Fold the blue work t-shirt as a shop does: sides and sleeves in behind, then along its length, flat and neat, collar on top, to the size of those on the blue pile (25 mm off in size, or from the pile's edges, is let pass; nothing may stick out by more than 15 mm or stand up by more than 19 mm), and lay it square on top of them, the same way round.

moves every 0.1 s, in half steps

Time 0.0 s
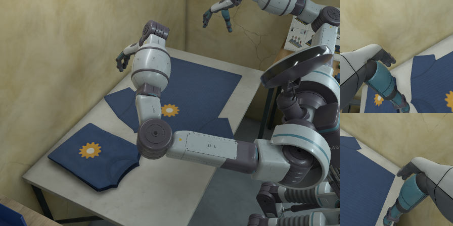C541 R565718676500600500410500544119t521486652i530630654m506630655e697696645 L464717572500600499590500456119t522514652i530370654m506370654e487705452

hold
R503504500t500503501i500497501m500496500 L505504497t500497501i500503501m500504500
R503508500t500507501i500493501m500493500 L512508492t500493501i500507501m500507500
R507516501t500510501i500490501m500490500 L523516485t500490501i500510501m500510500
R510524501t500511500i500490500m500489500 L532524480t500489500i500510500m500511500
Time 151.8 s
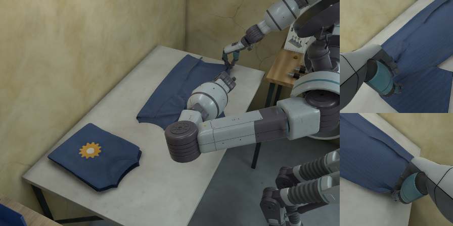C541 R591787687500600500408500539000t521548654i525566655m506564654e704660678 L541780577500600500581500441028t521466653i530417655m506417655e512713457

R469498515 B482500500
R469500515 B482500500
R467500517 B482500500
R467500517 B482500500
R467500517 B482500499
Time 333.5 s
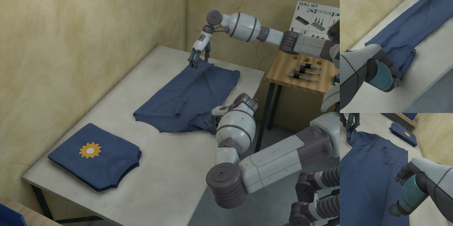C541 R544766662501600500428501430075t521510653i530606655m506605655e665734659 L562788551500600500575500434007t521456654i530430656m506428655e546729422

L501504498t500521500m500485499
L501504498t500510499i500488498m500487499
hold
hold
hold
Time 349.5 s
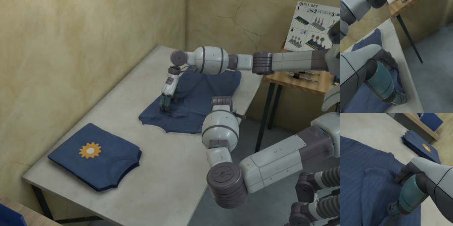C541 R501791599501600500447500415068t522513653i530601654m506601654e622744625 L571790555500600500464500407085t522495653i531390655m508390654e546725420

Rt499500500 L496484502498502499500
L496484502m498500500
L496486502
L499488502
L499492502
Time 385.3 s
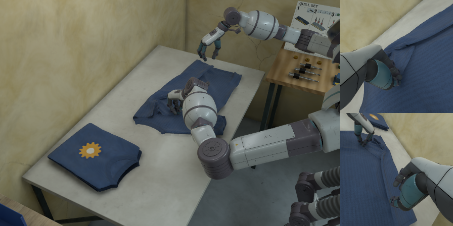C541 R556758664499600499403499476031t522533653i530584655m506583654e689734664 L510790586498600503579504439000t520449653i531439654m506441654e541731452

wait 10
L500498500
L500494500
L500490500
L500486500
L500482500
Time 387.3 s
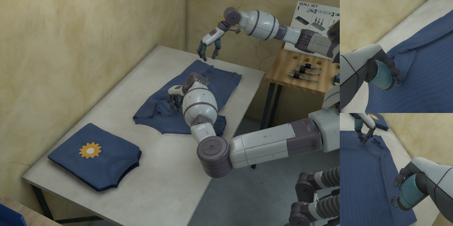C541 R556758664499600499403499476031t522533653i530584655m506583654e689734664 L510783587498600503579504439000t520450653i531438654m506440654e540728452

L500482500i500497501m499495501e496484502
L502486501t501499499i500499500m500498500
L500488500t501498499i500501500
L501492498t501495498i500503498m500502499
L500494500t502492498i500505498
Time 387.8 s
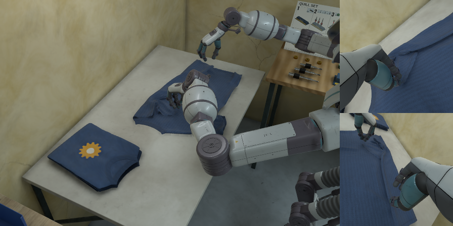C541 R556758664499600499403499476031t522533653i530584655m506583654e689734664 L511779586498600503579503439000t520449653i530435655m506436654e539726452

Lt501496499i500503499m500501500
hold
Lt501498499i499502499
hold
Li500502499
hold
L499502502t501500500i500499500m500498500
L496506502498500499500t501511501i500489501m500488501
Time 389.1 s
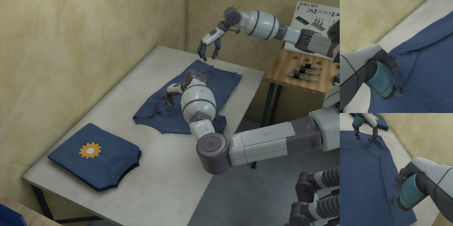C541 R556758664499600499403499476031t522533653i530584655m506583654e689734664 L509782587499600501579501439043t521474653i530410655m505411654e539726454

L495508503
L495506503
hold
L500502500
hold
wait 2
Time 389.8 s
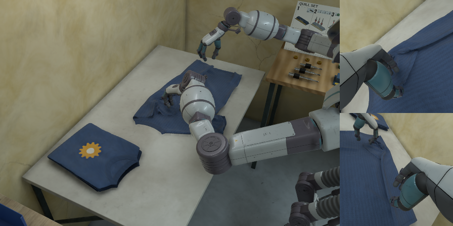C541 R556758664499600499403499476031t522533653i530584655m506583654e689734664 L508783588500600501579500439045t521475653i530410654m505409654e540727455

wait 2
L500502500
L500506500
L500512500
L500516500
L502520501
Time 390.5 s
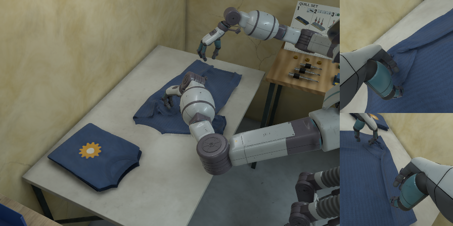C541 R556758664499600499403499476031t522533653i530584655m506583654e689734664 L508785588500600501579500439045t521475653i530410654m505409654e540728455

L502522501
L502522501
L499518502
L499514502
L500510500
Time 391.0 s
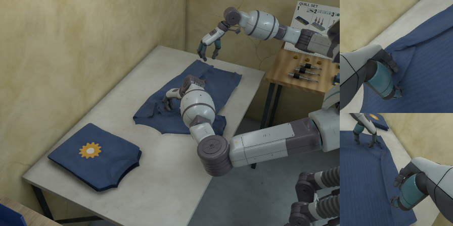C541 R556758664499600499403499476031t522533653i530584655m506583654e689734664 L509790588500600501579500439045t521475653i530410654m505409654e541730455

Le497494500
hold
hold
hold
Lt500497500i500501500m500501500
Lt500494500i500504500m500504500
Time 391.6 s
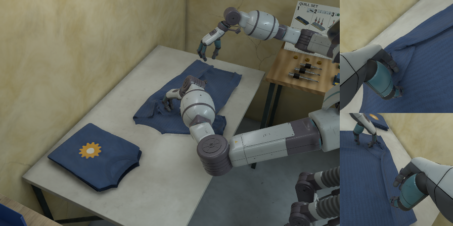C541 R556758664499600499403499476031t522533653i530584655m506583654e689734664 L509790588500600501579500439043t521474653i530410654m505409654e540729455

hold
Lt500495500i500504500m500504500
Lt500496500i500504500m500504500
Lt500496500i500504500m500504500
Lt500496500i500504500m500504500
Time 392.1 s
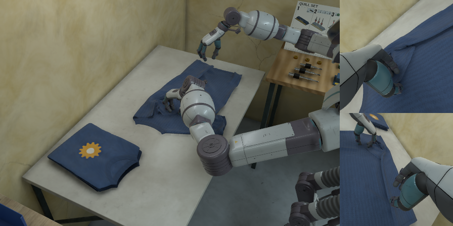C541 R556758664499600499403499476031t522533653i530584655m506583654e689734664 L509790588500600501579500439030t521466653i530417654m505416654e540729455

Lt500496500i500504500m500504500
Lt500496500i500504500m500504500
Lt500496500i500504500m500505500
Lt500496500i500505500m500505500
Lt500496500i500505500m500505500
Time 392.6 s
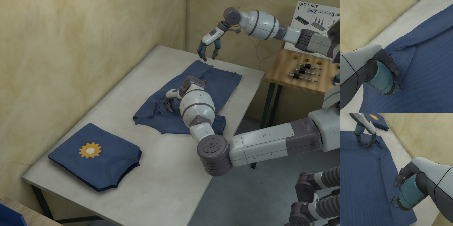C541 R556758664499600499403499476031t522533653i530584655m506583654e689734664 L509790588500600501579500439017t522461653i530423655m505423654e540729455

Lt500496500i500505500m500505500
Lt500496500i500505500m500505500
Lt500496500i500505500m500505500
Lt500496500i500505500m500505500
Lt500496500i500505500m500505500
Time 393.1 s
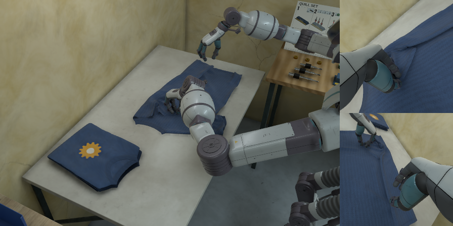C541 R556758664499600499403499476031t522533653i530584655m506583654e689734664 L509790588500600501579500439004t522455653i530430655m505430655e540729455

Lt500495500i500506500m500505500
Lt500495500i500506500m500505500
Lt499495500i500506500m500505500
Lt499495500i500506499m500506500
Lt500494500
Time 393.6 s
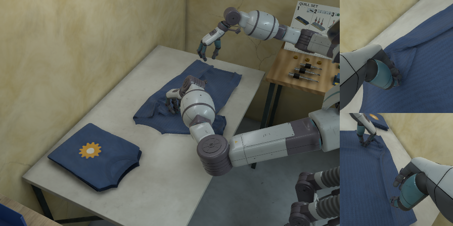C541 R556758664499600499403499476031t522533653i530584655m506583654e689734664 L509790588500600501579500439000t521450654i530437655m505438655e540729455

Lt501495498i499505498m501502499
Lt501490496i499508497m501502498
Lt502487495i499510496m501504498
hold
L501500498t502488497m500503499
L503500497
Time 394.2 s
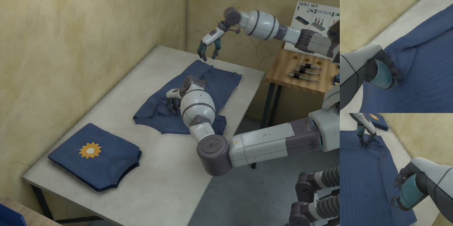C541 R556758664499600499403499476031t522533653i530584655m506583654e689734664 L509790588500600501579500439000t520449654i530437655m506440654e540729455

L503500497
L503500497
L504500498
L504500498
L504500498498500499500
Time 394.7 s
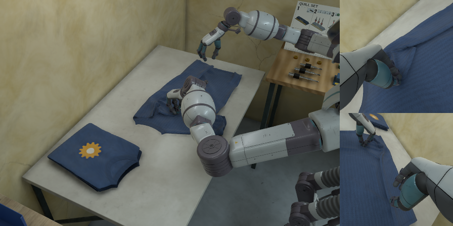C541 R556758664499600499403499476031t522533653i530584655m506583654e689734664 L510790587500600501579500439000t520448654i530436655m506440654e540730454

L503500497
L503500497
L505502497
hold
L504500498
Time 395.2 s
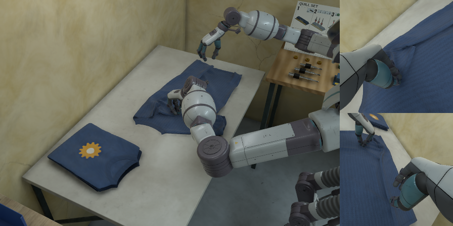C541 R556758664499600499403499476031t522533653i530584655m506583654e689734664 L511790587501600500579499439000t520448654i530437655m506439654e541730454

L503500497
hold
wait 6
L500496500
L500494500
L500488500
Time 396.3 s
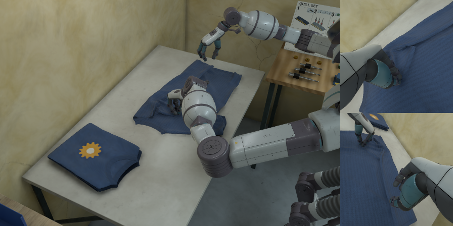C541 R556758664499600499403499476031t522533653i530584655m506583654e689734664 L511790586501600500579499439000t520448654i530436655m506440654e540729454

L500486500
L500482500
L500480500
L500478500
L500478500
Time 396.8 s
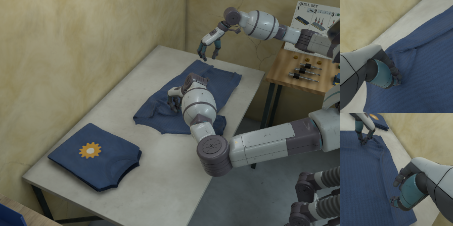C541 R556758664499600499403499476031t522533653i530584655m506583654e689734664 L511786586501600500579500439000t520448654i530436655m506440654e540728453

L501478498
L500478500t501500499i500500499m500496500
L500480500
L500484500
L500488500t501496499i500503499m500499500
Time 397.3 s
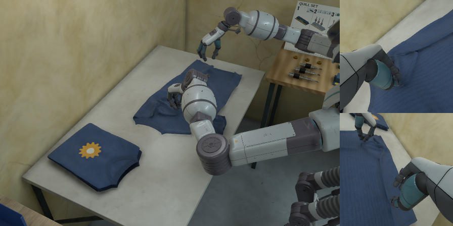C541 R556758664499600499403499476031t522533653i530584655m506583654e689734664 L511780586501600500579500439000t520449653i530435655m506436654e539726453

L500492500m500501500
hold
L500498500t501498499i499503499m500501500
Lt501498500
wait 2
Li500502499
Lt501499499i500501500m500499500
Lm500499500
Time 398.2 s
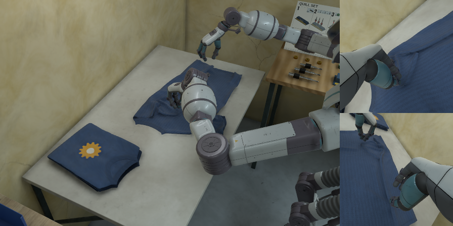C541 R556758664499600499403499476031t522533653i530584655m506583654e689734664 L511779586501600500579499439000t520448654i530434655m506436654e539725453

Lm500500499
Lt501498499i500502499m500501500
Lt501497499i500503499m500501500
hold
hold
hold
hold
Li500502499
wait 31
Lt501498499
hold
hold
Lt501497499
L500502500t501499500i500499500m500498500
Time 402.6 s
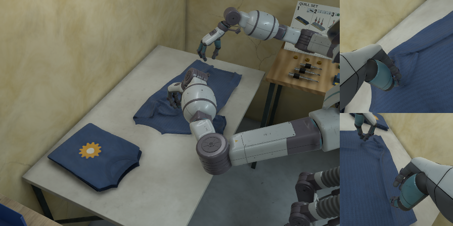C541 R556758664499600499403499476031t522533653i530584655m506583654e689734664 L511779586501600500579499439000t520449653i530435655m506436654e539725453

L499506502t501508500i500490501m500491500e500496500
L499508502500502500500t501519501i501482501m500483501
L497508503t501521500i500482501m500487499
L499512502500502500500t500515500i500487499m500486500
L499512502500502500500
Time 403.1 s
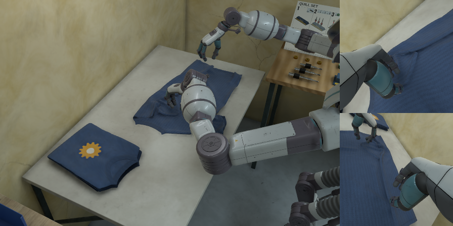C541 R556758664499600499403499476031t522533653i530584655m506583654e689734664 L511781587501600500578499438033t521470653i530415655m506418654e539725454

L499510502500504500500t500502500
L499508502
L499508502t500499500i499501500
hold
hold
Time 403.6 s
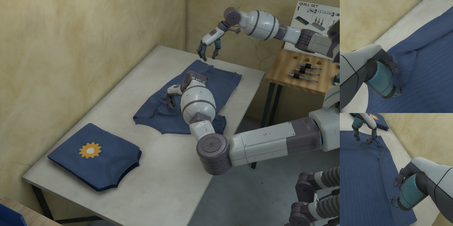C541 R556758664499600499403499476031t522533653i530584655m506583654e689734664 L510783587501600500577499436035t521470653i529415654m506414654e540726454

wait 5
L500502500
L500506500
L500512500
L500516500
L500520500
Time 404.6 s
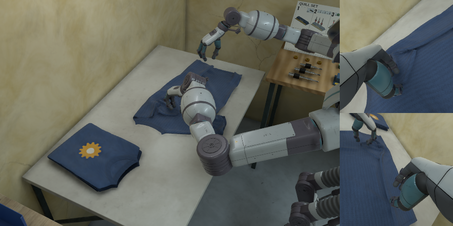C541 R556758664499600499403499476031t522533653i530584655m506583654e689734664 L510785587501600500577499436035t521470653i529415654m506414654e540727454

L500522500
L500522500
L499518502
L500514500
L500510500
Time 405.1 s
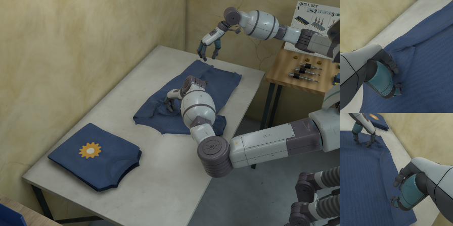C541 R556758664499600499403499476031t522533653i530584655m506583654e689734664 L510790587501600500577499436035t521470653i529415654m506414654e541730454

hold
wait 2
Lt500498500i500503500m500503500
Lt500496500i500505500m500505500
hold
Lt500497500i500505500m500505500
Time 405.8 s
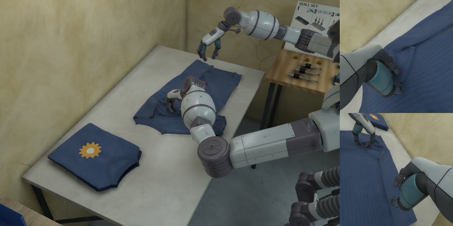C541 R556758664499600499403499476031t522533653i530584655m506583654e689734664 L510790587501600500577499436027t521466653i529419655m506419654e541730454

Lt500497500i500505500m500505500
Lt500497500i500505500m500505500
Lt500497500i500505500m500505500
Lt500497500i500505500m500505500
Lt500496500i500506500m500505500
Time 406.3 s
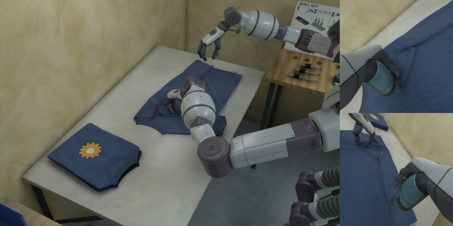C541 R556758664499600499403499476031t522533653i530584655m506583654e689734664 L510790587501600500577499436016t522462653i529426655m506426655e541730454

Lt500496500i500506500m500505500
Lt500496500i500506500m500505500
Lt500496501i500506500m500505500
Lt500496500i500507499m500506499
Lt500495500i500507499m500506500
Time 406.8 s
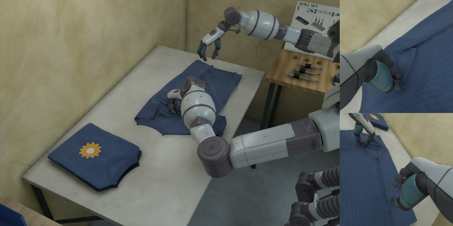C541 R556758664499600499403499476031t522533653i530584655m506583654e689734664 L510790587501600500577499436001t522456653i529435655m506434654e541730454

Lt500494500m500505500
Lm500505500
Lt500493499
Lt500492499i500503499
Lt500492499
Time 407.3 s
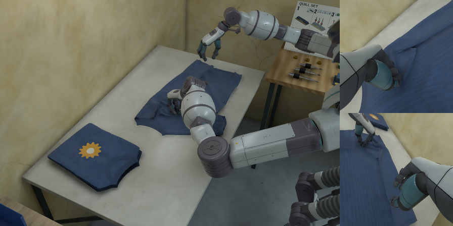C541 R556758664499600499403499476031t522533653i530584655m506583654e689734664 L510790587501600500577499436000t521451654i530438655m506438655e541730454

Lt500493499
Lt500495498i500503499m500502499
Lt501491497i500507498m500504499
Lt502486495i499510496m501505497
Li499511496
Lt502486495
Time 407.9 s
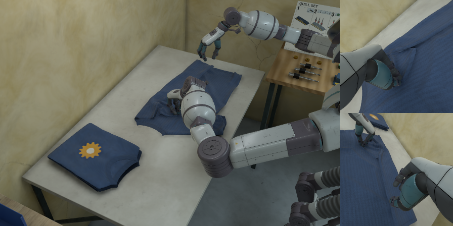C541 R556758664499600499403499476031t522533653i530584655m506583654e689734664 L510790587501600500577499436000t520450654i529439654m506442653e541730454

L499500502m500502499
L496500502e497494500
L495500503e496492505
L495500503
L495500506
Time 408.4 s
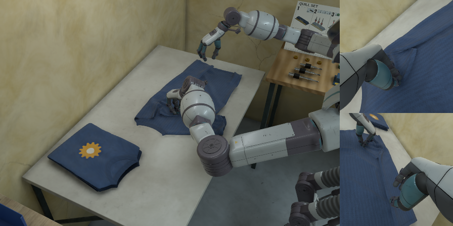C541 R556758664499600499403499476031t522533653i530584655m506583654e689734664 L509790588501600500577499436000t520450653i530439654m506442653e540729455

L495500506
L493500505
L495500503
L495500503
L496500505
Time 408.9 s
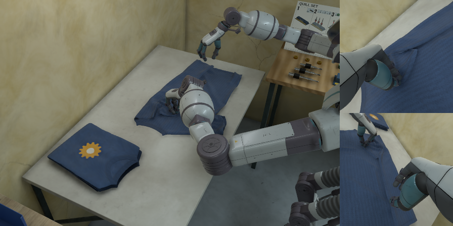C541 R556758664499600499403499476031t522533653i530584655m506583654e689734664 L508790589501600500577499436000t520450653i530439654m506442653e540729456

L495500503
L496502502
L496500502
hold
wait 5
L500498500
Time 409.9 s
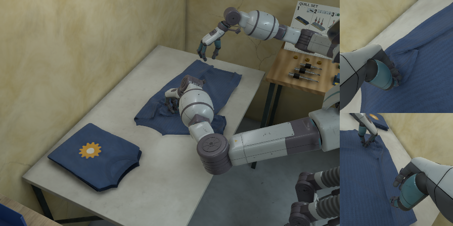C541 R556758664499600499403499476031t522533653i530584655m506583654e689734664 L507790589501600500577499436000t520450653i530439654m506442653e540729457

L500494500
L500488500
L500484500
L500480500
L500478500
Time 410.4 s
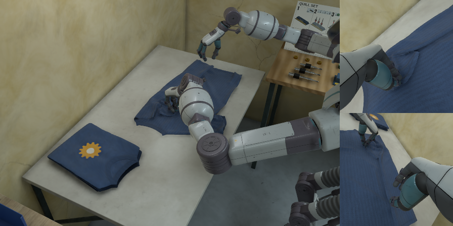C541 R556758664499600499403499476031t522533653i530584655m506583654e689734664 L507787589501600500577500436000t520450653i530439654m506441653e540728456

L500476500
L500476500
L500478500
L502482501
L502486501
